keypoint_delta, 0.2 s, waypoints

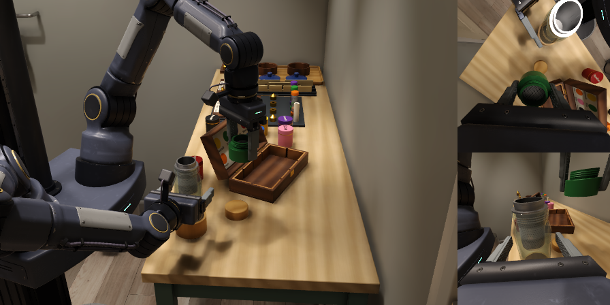R -102 566 912, 27 17 95, 96 0 -28, 90. L 21 479 945, 0 100 0, -58 0 81, 62. Base. Camera 672, -1 46 89, 100 2 0

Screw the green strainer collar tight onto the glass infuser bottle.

R500501499538499490461499512 L454475500485499471515499531 B500500500
